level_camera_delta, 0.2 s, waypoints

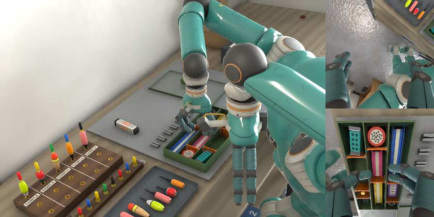R 37 783 1000, -1 100 -1, -84 0 55, 33, tips 0 -25 130, 12 25 131, -12 25 131. L 104 568 598, 0 100 0, 10 0 100, 126, tips 0 75 145, 12 -74 147, -12 -74 147. Base. Camera 1626, -5 56 83, 100 9 0

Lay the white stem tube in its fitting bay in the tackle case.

R468497515501477500496t500501499i500499499m500499499 L500500500
